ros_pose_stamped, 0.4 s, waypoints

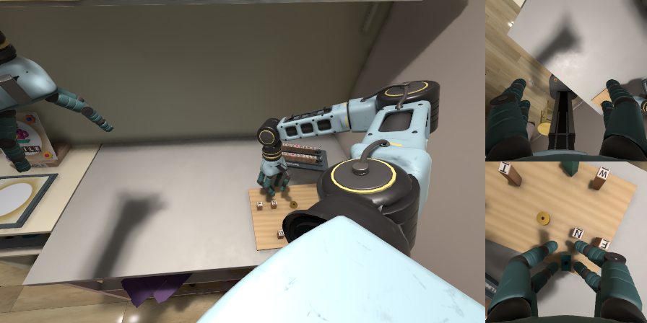R 277 -415 875, -28 10 -95, 32 95 0, 23, tips 19 -20 131, 19 19 131, -19 19 131, -19 -19 131. L 513 -31 1225, 0 0 -100, 0 -100 0, 112, tips 19 66 131, 19 -66 131, -19 -66 131, -19 66 131. Base. Camera 106 -60 1457, 44 -48 -76, -74 -68 0
right_pose: {position: {x: 0.2775, y: -0.4151, z: 0.8748}, orientation: {x: -0.162, y: -0.975, z: -0.024, w: 0.149}}
right_gripper: {position: 0.0228}
right_thumb: {thumb_x: 0.0186, thumb_y: -0.0196, thumb_z: 0.1309}
right_index: {index_x: 0.0186, index_y: 0.0194, index_z: 0.1311}
right_middle: {middle_x: -0.0186, middle_y: 0.0191, middle_z: 0.1308}
right_ring: {ring_x: -0.0186, ring_y: -0.0194, ring_z: 0.1309}
left_pose: {position: {x: 0.5133, y: -0.0311, z: 1.2251}, orientation: {x: -1.000, y: 0.000, z: 0.001, w: 0.001}}
left_gripper: {position: 0.1117}
left_thumb: {thumb_x: 0.0186, thumb_y: 0.0661, thumb_z: 0.1310}
left_index: {index_x: 0.0186, index_y: -0.0661, index_z: 0.1310}
left_middle: {middle_x: -0.0186, middle_y: -0.0661, middle_z: 0.1310}
left_ring: {ring_x: -0.0186, ring_y: 0.0661, ring_z: 0.1310}
base: {forward: 0.0000, left: 0.0000, turn_left: 0.000}

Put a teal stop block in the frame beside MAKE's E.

right_pose: {position: {x: 0.2779, y: -0.4154, z: 0.8565}, orientation: {x: -0.167, y: -0.974, z: -0.024, w: 0.149}}
right_gripper: {position: 0.0203}
right_thumb: {thumb_x: 0.0186, thumb_y: -0.0171, thumb_z: 0.1309}
right_index: {index_x: 0.0186, index_y: 0.0170, index_z: 0.1311}
right_middle: {middle_x: -0.0186, middle_y: 0.0174, middle_z: 0.1309}
right_ring: {ring_x: -0.0186, ring_y: -0.0176, ring_z: 0.1309}
left_pose: {position: {x: 0.5130, y: -0.0309, z: 1.2252}, orientation: {x: -1.000, y: 0.000, z: 0.001, w: 0.000}}
base: {forward: 0.0001, left: -0.0004, turn_left: 0.001}
